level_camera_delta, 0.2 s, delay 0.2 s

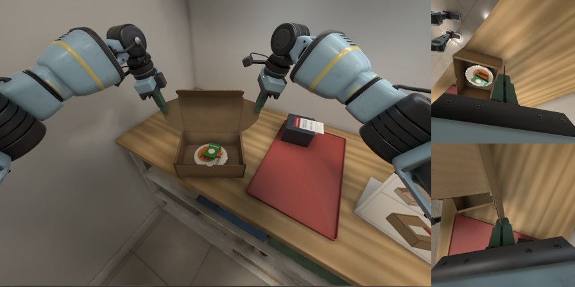R 145 300 473, -20 98 3, 4 -2 100, 2. L -180 302 477, 22 97 5, -6 -4 100, 2. Base. Head 0 45. Camera 492, 0 71 71, 100 0 0

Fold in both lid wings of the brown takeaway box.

R489504466505559504498 L510503467505442497498 B500500500
